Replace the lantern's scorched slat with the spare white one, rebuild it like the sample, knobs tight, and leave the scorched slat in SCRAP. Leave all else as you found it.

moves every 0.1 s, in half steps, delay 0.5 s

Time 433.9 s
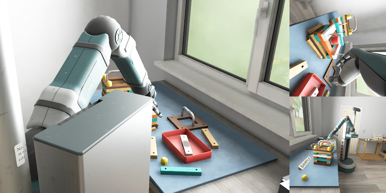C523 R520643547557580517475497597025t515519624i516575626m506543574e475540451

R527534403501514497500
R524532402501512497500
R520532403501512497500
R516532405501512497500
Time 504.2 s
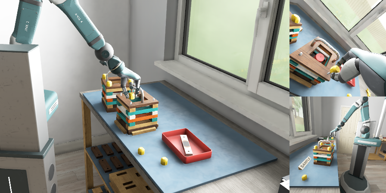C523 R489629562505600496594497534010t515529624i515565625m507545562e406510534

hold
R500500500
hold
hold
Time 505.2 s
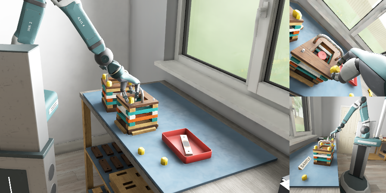C523 R489634562505600496594497534010t514530624i516564625m507545562e410511535

R500500500
hold
hold
R503500496525534504500t503520494i503481494
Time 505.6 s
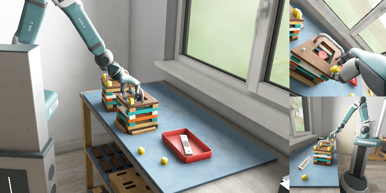C523 R489635562505600496594497534010t514530624i516564625m507545562e411512536

R503500494549566507500t502515495i502485495
R500500491561576503500t501505499i500495499
R500500491555564497500t501499500i499502500
R502500499506508499500t502497500i500504500
R504498507455446502500t502496500i500505500
R502496512431416495500
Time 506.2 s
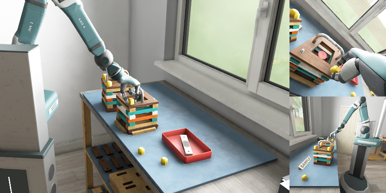C523 R489635562503600503597496524010t514529624i516564625m507545562e412512536

R498498513430408484500t501501500i499496500m499499512
R492500511434408470500t500501500i499495500
R491502509445422466500i500495500
R497500504490484494500i500494500
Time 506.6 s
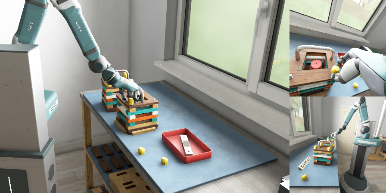C523 R489635562508595530599495488014t513527624i516566625m507545562e412512535

R505498497537552525500t501507499i501492498m501500500
R509496491560586531500t501515496i502485495m500500497
R504498486567592523500t501514497i502487496m500500498
R499500485572592511500t501504499i501497499m499500500
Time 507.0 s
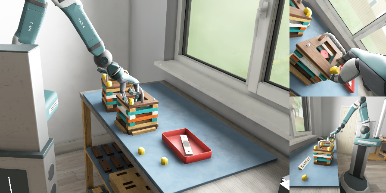C523 R489635562516598485584495554014t515525624i515566626m506543571e411512536

R497500486566578500500t501497500i500502500m500500502
R500498496513516499500t501495500i499504500
R503496505457448501500t501494500i499505500
R501496511431416495500
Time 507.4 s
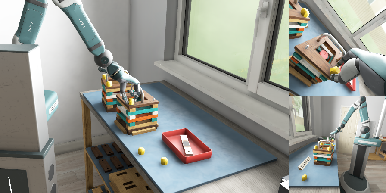C523 R489635562506600497594495534012t514526624i515563625m506544573e411512536

R498498513430408484500t501507500i501494500
R493500513434408470500t500513501i500494500
R491502509445422466500t500512500i500493499
R497500504490484494500t500502499i500495498
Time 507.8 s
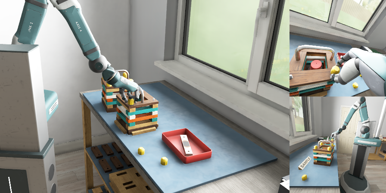C523 R489635562508595530599496488015t514524624i515566626m506544574e412512535

R507500496536552524500t501509496i502486495m500500498
R509500491560584531500t502512496i503483495m500500497
R503500489567592523500t501508498i501491498m500500498
R498500488572592511500t501503500i500499500m500500501
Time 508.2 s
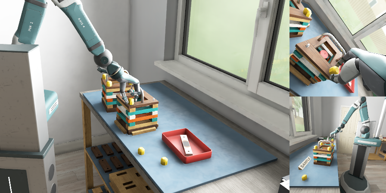C523 R489635562516598485584495554014t515526625i515565626m506544574e411512536

R495502487564578501500t501499501i500503500
R498500496513516499500t502496501i500504500m500500502
R503496505457450501500t501495500i500505500
R503496510431416495500t500496500
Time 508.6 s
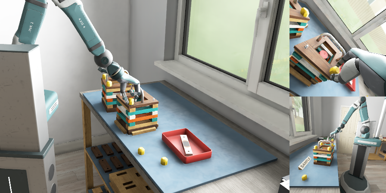C523 R490635562507600497594495535012t514526624i515562625m506544572e411512536

R497498511430408484500t501509499i500495500
R492500511434408472500t501508500i500494500
R491502509445422466500t501508500i500494500
R497500504489484492500t500504499i500495499
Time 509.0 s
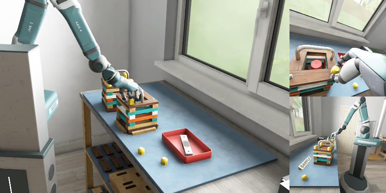C523 R489635562508595530599496488015t514525625i515566626m506544573e412512535

R505500497536552524500t501512496i502488496m500500498
R510500492560586531500t502519494i503480493m500500497
R505500488568592524500t503517495i503484494m500500498
R499500489572592511500t502506499i500496499m500500501
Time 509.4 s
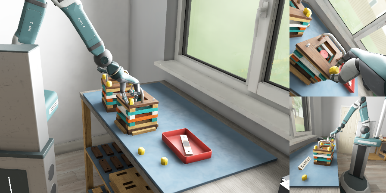C523 R489635562515598485584495553014t515526625i515566626m506544574e411512536

R496502489566578500500t502498501i499503501m500500502
R501498497513516499500t503496501i500505501
R506496506457450501500t503495500i500507500
R504496511433416494500t502496500m500500501
